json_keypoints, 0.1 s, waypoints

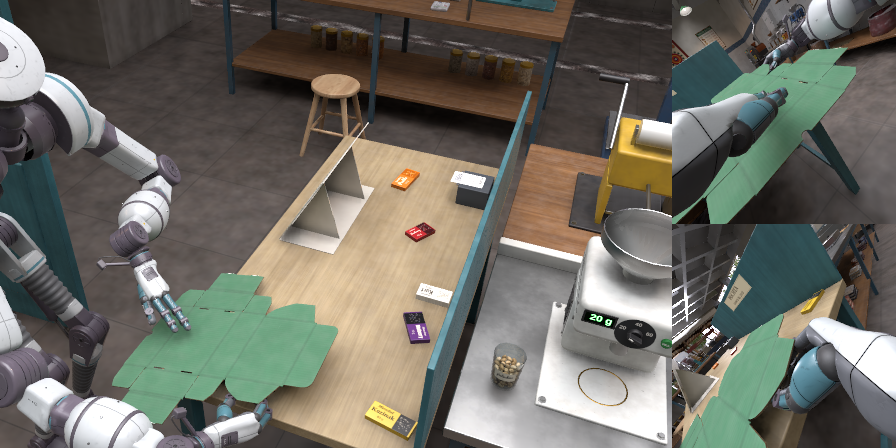R 857 -174 819, -26 92 -28, 96 27 -1, 33, tips 21 27 154, 29 81 155, 6 79 155. L 476 18 760, 23 -11 -97, -87 42 -26, 35, tips 73 -128 92, 38 -177 119, 6 -190 126. Base. Camera 1396 -1086 2135, -27 75 -60, 93 36 3
{"right": {"points": [888.2, -284.6, 852.0, 831.3, -180.8, 819.1, 882.2, -166.5, 818.6], "thumb": [21.4, 26.6, 153.7], "index": [29.5, 81.1, 155.0], "middle": [5.8, 78.9, 154.7]}, "left": {"points": [447.8, 31.5, 875.4, 451.6, 29.4, 752.4, 499.6, 6.2, 766.6], "thumb": [72.6, -128.0, 91.6], "index": [37.6, -177.3, 119.4], "middle": [5.9, -190.0, 125.5]}, "base": [0.0, 0.0, 0.000]}

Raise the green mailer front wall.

{"right": {"points": [888.7, -285.0, 852.8, 839.2, -179.3, 819.1, 875.8, -169.2, 818.7], "thumb": [21.5, 35.5, 153.7], "index": [29.5, 72.2, 155.0], "middle": [5.8, 72.3, 154.7]}, "left": {"points": [493.2, 0.7, 879.1, 498.1, -0.5, 756.1, 549.3, -14.3, 770.5], "thumb": [72.8, -127.9, 92.1], "index": [37.7, -177.4, 119.3], "middle": [6.0, -189.9, 125.7]}, "base": [-0.1, 0.3, 0.000]}
